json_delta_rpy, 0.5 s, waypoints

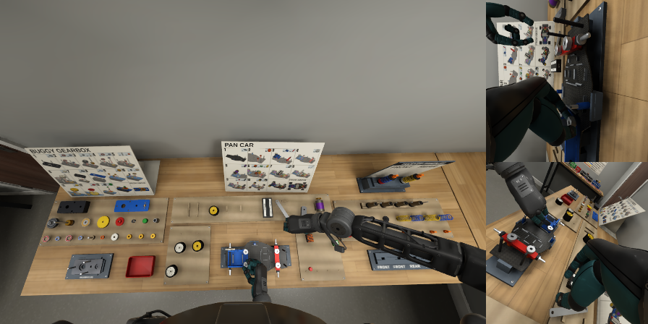R 222 -205 111, 0 0 -100, -1 100 0, 17, tips 15 25 124, 15 70 125, 7 44 74, -10 40 66. L 76 -14 49, 32 63 -70, -88 48 3, 6, tips 16 -32 123, 16 -61 124, 7 -45 63, -10 -43 56. Base. Head 0 69. Camera 216 0 886, 36 0 -93, 0 -100 0

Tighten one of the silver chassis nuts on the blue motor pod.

{"right": {"position": {"x": 0.3, "y": -0.4, "z": 0.1}, "thumb": {"thumb_x": 0.1, "thumb_y": -0.1, "thumb_z": 0.0}, "index": {"index_x": -0.1, "index_y": 0.3, "index_z": 0.0}, "middle": {"middle_x": -0.1, "middle_y": 0.2, "middle_z": -0.1}, "ring": {"ring_x": 0.0, "ring_y": 0.0, "ring_z": -0.5}}, "left": {"position": {"x": 0.5, "y": -1.1, "z": 0.1}, "rotation": {"roll": 0.0, "pitch": 0.0, "yaw": -1.5}, "grip": 0.10, "thumb": {"thumb_x": 0.0, "thumb_y": 3.1, "thumb_z": 0.2}, "index": {"index_x": -0.1, "index_y": -3.6, "index_z": 0.3}, "middle": {"middle_x": 0.0, "middle_y": -0.1, "middle_z": 0.0}, "ring": {"ring_x": 0.0, "ring_y": 0.4, "ring_z": 0.3}}, "head": {"pan": -0.1, "tilt": 0.0}}
